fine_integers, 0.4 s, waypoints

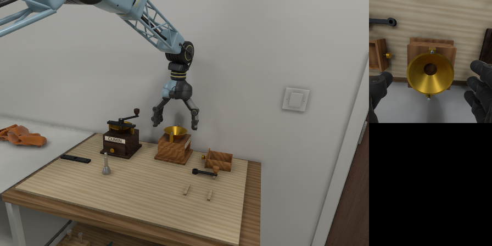R 938 64 165, 0 0 -100, -38 92 0, 130, tips 0 -78 176, 30 75 178, 0 75 178, -30 75 178. Camera 142 -557 550, 76 55 -36, 61 -79 6
93779,6380,16515,6127,-30791,42,12987,0,-7780,17570,3034,7538,17793,0,7538,17793,-3034,7537,17793

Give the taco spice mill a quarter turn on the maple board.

94262,6664,9054,5853,-30836,-87,12983,0,-7767,17536,3034,7554,17784,0,7554,17784,-3034,7553,17785
